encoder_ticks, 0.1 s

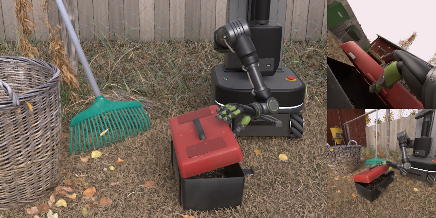R joints 115 -2 22 95 58 97 -31, 562 -184 223, 46 -67 -59, 40 -44 81, 83, tips 15 -2 113, 25 100 110, 6 102 114, -11 98 111, -29 98 91. Torso joints 50. Camera 2115 -380 871, -94 -2 -35, -2 100 0
3359,2028,2297,3132,2713,3155,1690,83,15,-2,113,25,100,110,6,102,114,-11,98,111,-29,98,91,50

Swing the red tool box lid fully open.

3361,2027,2297,3131,2717,3156,1679,72,15,2,114,25,99,110,6,101,114,-12,99,111,-29,97,91,50
